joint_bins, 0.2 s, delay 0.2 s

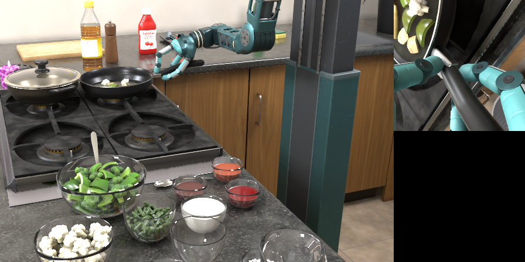R joints 94 8 81 81 -86 90, 257 -367 72, 65 -8 -76, -75 11 -65, 13, tips 0 -29 151, 7 4 151, -7 4 152. Torso joints 845. Base. Camera 1029 1269 582, -45 -81 -37, -88 48 1

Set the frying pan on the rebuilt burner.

130 125 136 134 125 132 35 128 132 125 124 126 123 132 126 123 128 128 128 128
